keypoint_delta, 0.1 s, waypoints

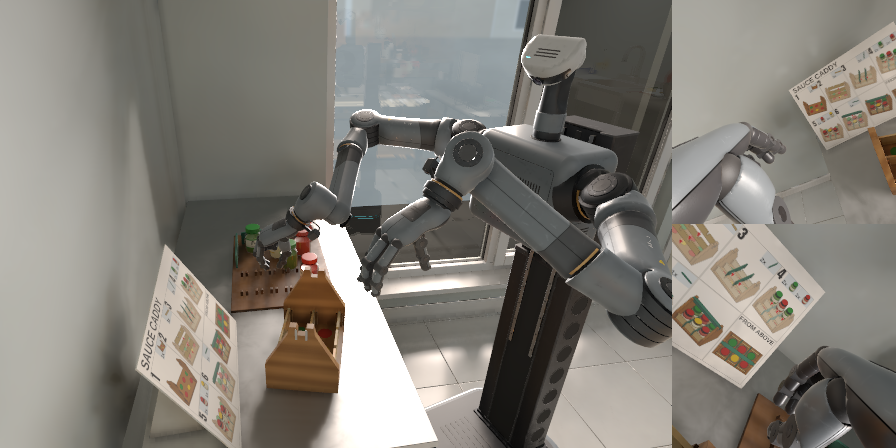R -151 629 1010, -5 99 14, -100 -4 -5, 17, tips 16 30 124, 25 63 125, 6 64 125, -13 41 66. L 112 413 647, 0 100 0, 90 0 43, 96, tips 17 13 122, 29 -106 123, 6 -107 125, -18 -107 121. Camera 811, 1 45 89, 100 -2 0

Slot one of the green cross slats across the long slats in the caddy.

R441531567502498507494498505t500500500i500500500m500500500r500500499 L500500501
